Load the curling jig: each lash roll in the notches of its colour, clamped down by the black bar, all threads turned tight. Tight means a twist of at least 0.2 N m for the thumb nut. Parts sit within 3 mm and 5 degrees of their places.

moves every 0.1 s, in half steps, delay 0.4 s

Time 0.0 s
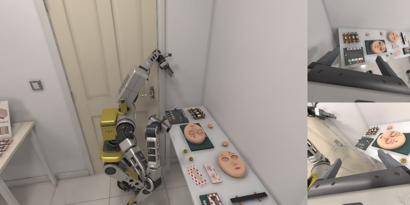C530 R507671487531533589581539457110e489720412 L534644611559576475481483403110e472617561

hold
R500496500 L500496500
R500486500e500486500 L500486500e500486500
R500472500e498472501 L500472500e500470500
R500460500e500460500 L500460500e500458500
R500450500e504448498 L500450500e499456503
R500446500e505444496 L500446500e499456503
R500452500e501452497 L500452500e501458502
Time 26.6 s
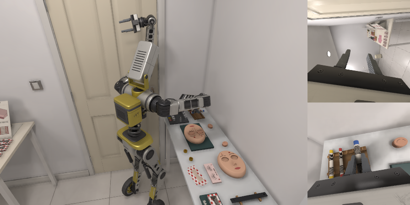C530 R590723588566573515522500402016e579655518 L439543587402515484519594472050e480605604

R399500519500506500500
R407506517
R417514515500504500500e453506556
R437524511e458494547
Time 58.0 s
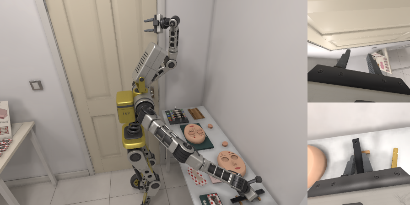C530 R627735400565573518527500404021e529666413 L481543587411515544499594466050e525605578

R500464500
R496440511500498500500
R489422525500494500500
R481420550500490500500
R471432572500486500500
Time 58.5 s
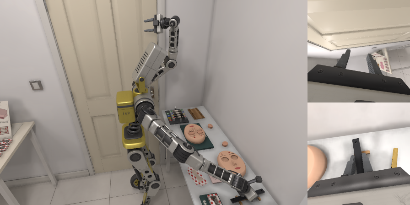C530 R627734400565573519527500404021e529665412 L481543587411514544499594466050e525605578

R466446590500482500500
R463458598500480500500
R460466601502478499500
R459474604503478501500e482486488
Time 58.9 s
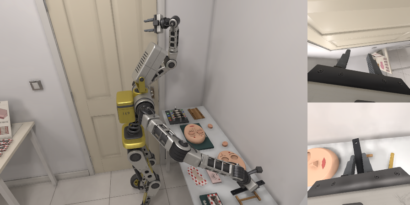C530 R625720406565573521531500405021e522656406 L481543587411514544499594466050e525605578

R459478604501478502500e488488492
R459482604500478500500e494492496
R459484604500478500500e499496498
R459486604500478500500e504496505
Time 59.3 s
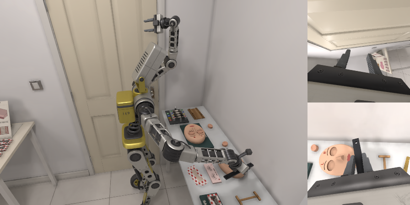C530 R616709428561573531545499411021e513650401 L481543587411515544499594466050e526605578

R457490605501478502500e511496506
R457490605501478502500e517496510
R459492604500480500500e524492514
R459494604500480500500
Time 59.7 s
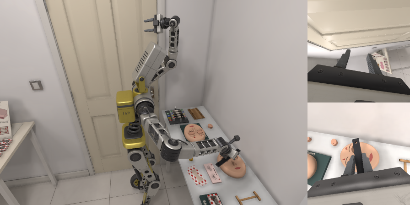C530 R607706450555573540559499419021e513649401 L481543587411515544499594466050e526605578

R457494605500478500500
R457496605500478500500
R456500603500478500500
R456500603501478502500e548490533
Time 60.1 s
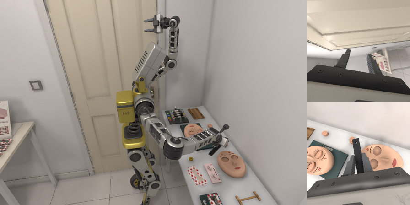C530 R599704473549573548570499429021e518647403 L481543587411515544499594466050e525605578

R456500603503478501500e551488541
R459500604502478499500
R456502603500480500500
R456502603500480500500
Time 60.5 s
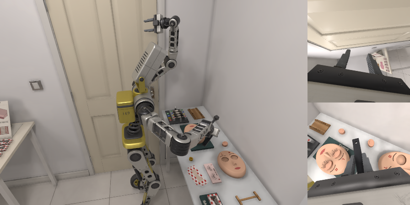C530 R589704495540574555581500441021e527646409 L481543587411515544499594466050e525605578

R458504602500478500500
R458506602500478500500e553502575
R457506600500480500500e549502581
R455508601500480500500e545506585
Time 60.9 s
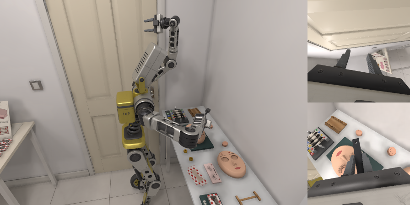C530 R581704515532573560588500453021e536645417 L481543587411514544499594466050e525605578

R457508600500478500500e539506588
R455510601500478500500e533510588
R457512600502480499500e527512595
R457512600500480500500e520510594
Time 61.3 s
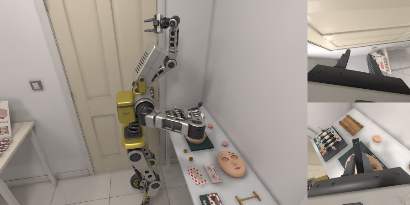C530 R572705537522573564595500467021e548646433 L481543587411515544499594466050e525605578

R457512600500478500500e515510596
R456516598500478500500e506516598
R456518598502480499500e499516597
R458520598502480499500e492520595
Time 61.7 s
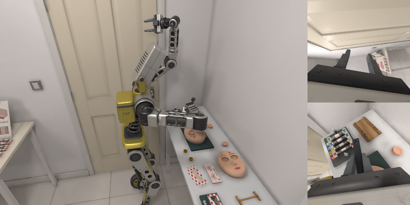C530 R562708561511573567599500484021e556648457 L481543587411515544499594466050e525605578

R460524592500480500500e485530590
R465524584500482500500
R471526568500486500500
R479528551500490500500
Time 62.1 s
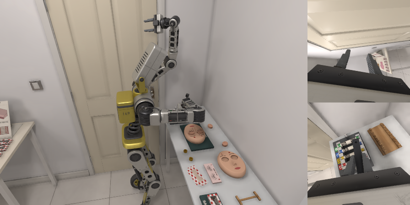C530 R554711580501573568600500498021e557651473 L481543587411515544499594466050e525605578

R486526533500494500500
R492522517
R498512505
hold
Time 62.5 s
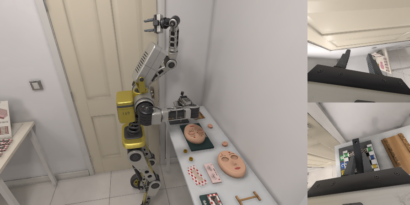C530 R546716598492573567599500512021e553658491 L481543587411515544499594466050e525605578

hold
hold
hold
R502510499
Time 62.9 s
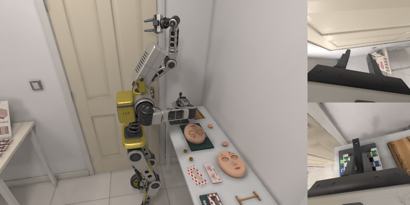C530 R544721603490573567599500514021e551662496 L481543587411515544499594466050e525605578

R503520501
R500526500
R500526500
R500524500
R500520500
R500512500
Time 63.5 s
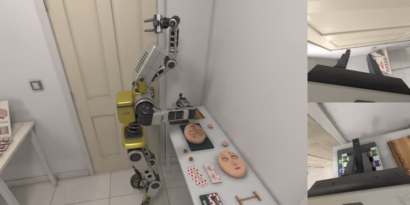C530 R545724603490573567599500514021e550664496 L481543587411515544499594466050e525605578

hold
R502504499500500500500
hold
R502504499500500500510
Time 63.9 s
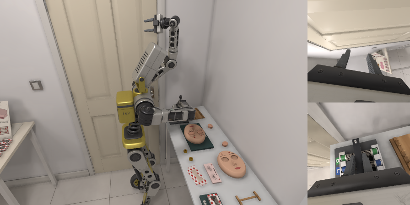C530 R545728603490573567599500514021e549666497 L481543587411515544499594466050e525605578

R502504499500500500508
hold
R500500500
R500496500
R500482500
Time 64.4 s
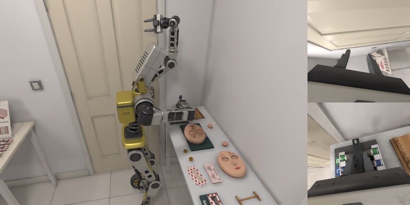C530 R545728603490573567599500514031e549667497 L481543587411515544499594466050e525605578

R500464496500498500509
R499446474496490500500
R500436450490482498500
R501446425488474497500
R500462406485468496500
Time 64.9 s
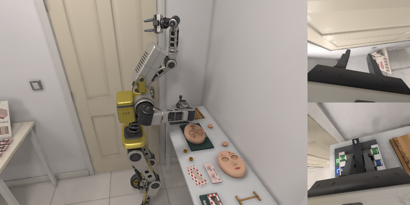C530 R545726603490573568599500514029e550665496 L481543587411515544499594466050e525605578

R500476397482466495500
R500482397482464493500
R499488395481464491500
R501490394483464490500
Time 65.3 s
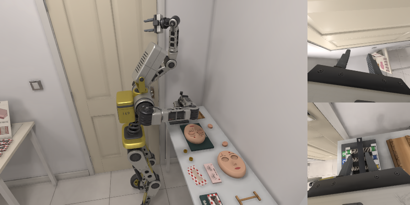C530 R545715591482578560596500528038e555657485 L481543587411515544499594466050e525605578

R501494394484464489500e504474439
R501496394484464489500e501474443
R501500394484464489500e497476444
R504502395485464487500
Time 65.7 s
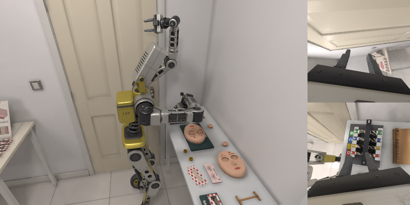C530 R545711569474586544586499552038e557653471 L481543587411515544499594466050e525605578

R504504395487466486500
R504504395487466486500
R504506395487464486500
R504510397488464483500
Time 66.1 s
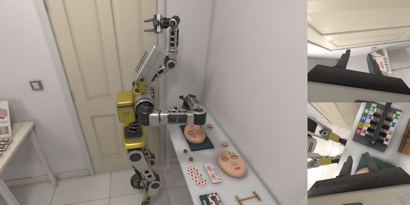C530 R545710547472592528570499572038e556647458 L481543587411515544499594466050e525605578

R503514398490466483500
R503516398493466484500
R503520398493466484500e464492424
R503526400494466483500e458496425
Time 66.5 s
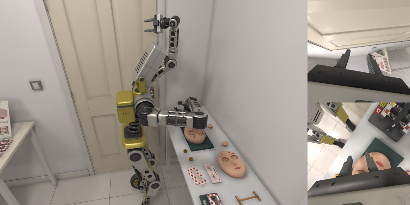C530 R546711524478597513549499587038e553645444 L481543587411515544499594466050e525605578

R504534406494466483500e456506430
R503542413495470485500e454514435
R503548433497476488500
R503548453499484492500
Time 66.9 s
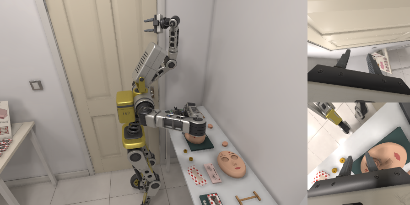C530 R546715503488599504525499597038e545644428 L481543587411515544499594466050e525605578

R501540473499492494500
R500530489
R499516498
R500506500500500500500
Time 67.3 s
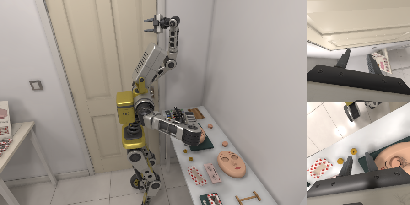C530 R547722487498600501507500600038e538646419 L481543587411514544499594466050e525605578

hold
R500500500
hold
hold
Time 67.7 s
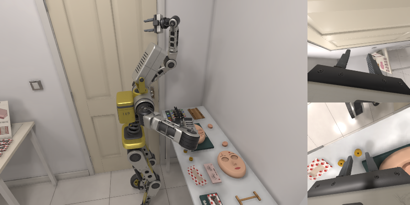C530 R547729484500600500503500600038e536649417 L481543587411515544499594466050e525605578

R500504500500506500500
R501510497500512500500
R501522497498516501500
R499530498498518501500
R497536499500512500500
R499534498
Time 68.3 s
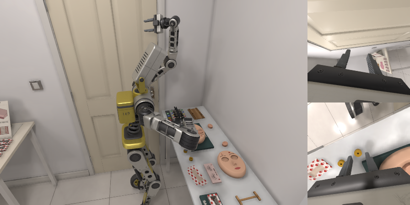C530 R547730484500600500506500600038e536650417 L481543587411515544499594466050e525605578

R499520498
R500506500
hold
hold
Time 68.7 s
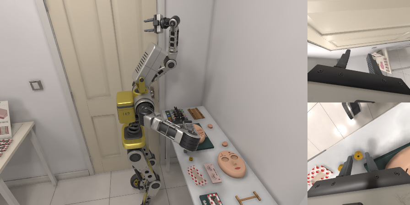C530 R547735483500600500515500599038e537653418 L481543587411515544499594466050e525605578

R500500500500500500492
hold
R500500500500500500492
hold
R500500500500500500492
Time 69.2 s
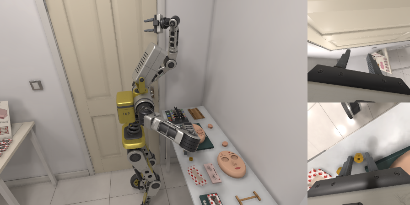C530 R547738483500600500515500599038e537654418 L481543587411515544499594466050e525605578

hold
R500490500
R500474500
R501450508500498500500
